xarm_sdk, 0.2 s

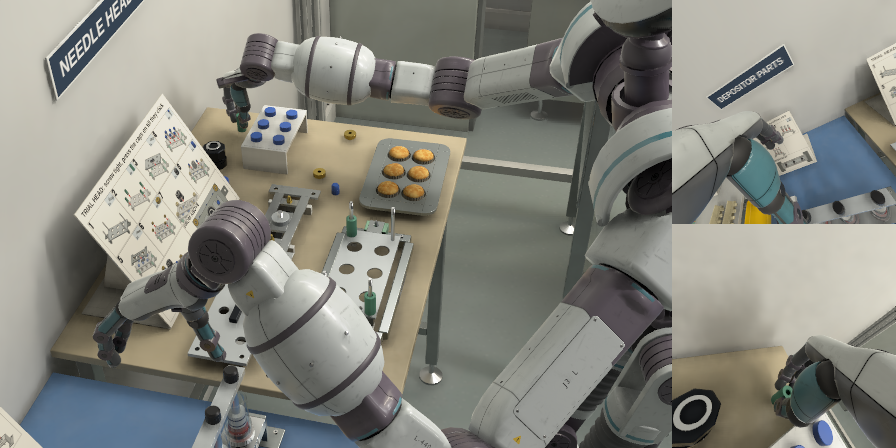R 799 -677 59, 0 -1 -100, 50 -87 1, 12, tips 22 42 153, 33 73 154, 9 75 154. L 728 367 362, 0 0 -100, -100 0 0, 119, tips 21 14 152, 30 -130 154, 6 -130 154. Base. Camera 404 1269 1349, 7 -77 -64, -100 -7 -3
right.set_servo_cartesian([799.0, -676.8, 59.4, 179.6, -0.1, 30.1])
right.set_gripper_position(84)
right.move_thumb(21.6, 41.7, 152.9)
right.move_index(33.4, 73.2, 154.2)
right.move_middle(8.9, 74.6, 154.0)
left.set_servo_cartesian([728.2, 367.0, 361.5, 180.0, 0.1, -90.0])
left.set_gripper_position(850)
left.move_thumb(21.3, 13.5, 151.9)
left.move_index(30.0, -129.6, 153.6)
left.move_middle(5.8, -130.1, 154.5)
base.move(0.0, 0.0, 0.0)

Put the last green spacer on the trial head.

right.set_servo_cartesian([795.2, -673.3, 101.4, 179.6, -0.1, 31.6])
right.set_gripper_position(0)
right.move_thumb(21.7, 48.6, 150.7)
right.move_index(32.7, 69.4, 153.0)
right.move_middle(8.8, 71.5, 152.9)
left.set_servo_cartesian([727.8, 367.3, 361.2, 180.0, 0.1, -90.0])
